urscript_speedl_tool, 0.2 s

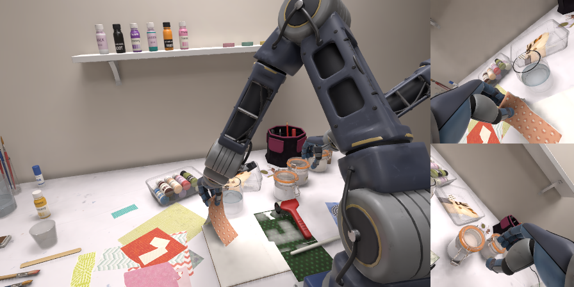R 287 378 743, -11 96 24, -21 -26 94, 35, tips 12 15 105, 18 63 105, 3 63 105, -10 64 102. L -22 437 630, 10 99 7, 57 0 -82, 3, tips 12 -30 105, 18 -45 105, 4 -46 105, -10 -40 103. Camera 1286, -2 38 92, 100 5 0

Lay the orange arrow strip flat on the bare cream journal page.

speedl(in_tool([0.000, 0.000, 0.000, 0.00, 0.00, 0.00]), a=5) # right
rq_move(144) # right
set_thumb([0.000, 0.000, 0.000]) # right
set_index([0.000, 0.000, 0.000]) # right
set_middle([0.000, 0.000, 0.000]) # right
set_ring([0.000, 0.000, 0.000]) # right
speedl(in_tool([-0.005, 0.045, 0.045, -0.63, -0.02, -0.07]), a=5) # left
rq_move(248) # left
set_thumb([0.000, 0.000, 0.000]) # left
set_index([0.000, 0.000, 0.000]) # left
set_middle([0.000, 0.005, 0.000]) # left
set_ring([0.000, 0.000, 0.000]) # left
